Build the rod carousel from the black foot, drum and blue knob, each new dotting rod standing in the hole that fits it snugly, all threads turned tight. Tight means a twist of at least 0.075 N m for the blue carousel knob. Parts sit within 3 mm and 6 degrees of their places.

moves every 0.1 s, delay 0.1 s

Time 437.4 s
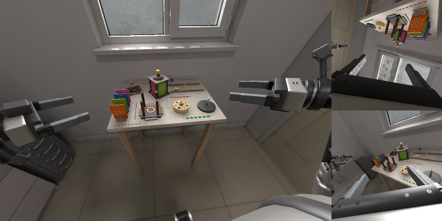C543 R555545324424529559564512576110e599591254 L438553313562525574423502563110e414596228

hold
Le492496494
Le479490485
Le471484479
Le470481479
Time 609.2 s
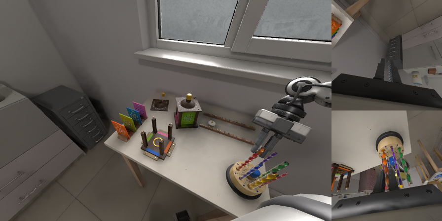C543 R573584291457577453574501433011e629520255 L378556289485582555404500473012e379532191

hold
hold
R501498501
R505492504
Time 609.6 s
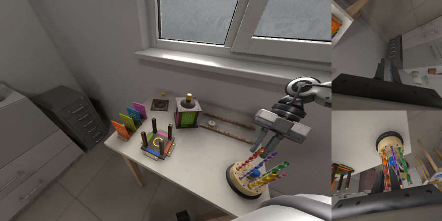C543 R573584291457577453574501433017e629520255 L378556289485582555404500473012e379532191

R509486509501500499500
R513481514503500497500
R515479517505500495500
R516480517507500493500
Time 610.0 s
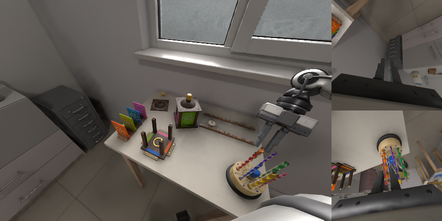C543 R578577295459580455574501433017e629519255 L378556289485582555404500473012e379532191

R515482515508500492500
R512486513508500493500
R509491510506500494500
R505496505503500497500
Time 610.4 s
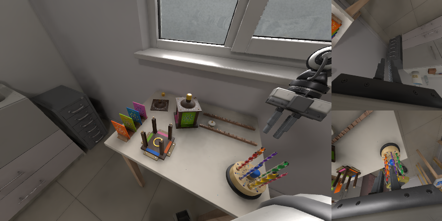C543 R584570302467588465574501433017e629519254 L378556289485582555404500473012e379532191

hold
hold
hold
hold
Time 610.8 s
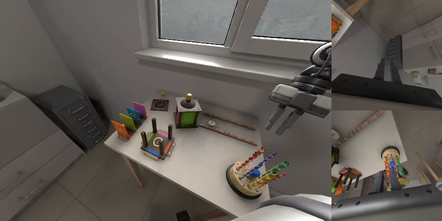C543 R584569302469589466574501433017e629519254 L378556289485582555404500473012e379532191

hold
hold
hold
hold
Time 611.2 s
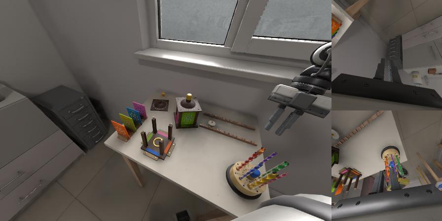C543 R584569302469589466574501433017e629519254 L378556289485582555404500473012e379532191

hold
hold
hold
hold
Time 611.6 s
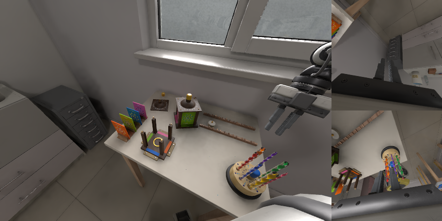C543 R584569302469589466574501433017e629519254 L378556289485582555404500473012e379532191

done
